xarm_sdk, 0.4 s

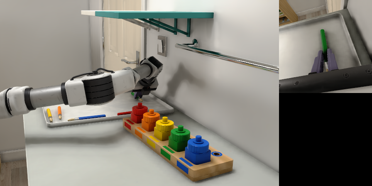R 852 260 21, 0 70 -71, 100 0 0, 12. Base. Camera 355 -1025 402, 35 90 -26, 93 -36 1
arm.set_servo_cartesian([852.1, 260.2, 21.0, -179.6, -44.7, 89.5])
arm.set_gripper_position(91)
base.move(0.0, 0.0, 0.0)

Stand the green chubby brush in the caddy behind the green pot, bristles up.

arm.set_servo_cartesian([851.7, 259.3, 46.9, -180.2, -44.6, 89.9])
arm.set_gripper_position(58)
